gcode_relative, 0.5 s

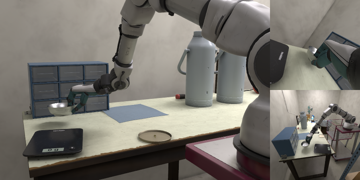R 488 -849 71, 36 -30 -89, 68 -56 46, 0, tips 16 39 124, 21 53 126, 5 50 124, -12 53 122. Camera 684 160 326, -42 -89 -17, -91 42 0

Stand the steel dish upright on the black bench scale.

G91 G1 X23.6 Y105.5 Z0.2 A0.3 B0.5 C10.8 S0.0
M100 (thumb) 0.9 6.0 -3.0
M100 (index) 0.0 -4.0 -2.2
M100 (middle) 0.3 -2.3 -0.8
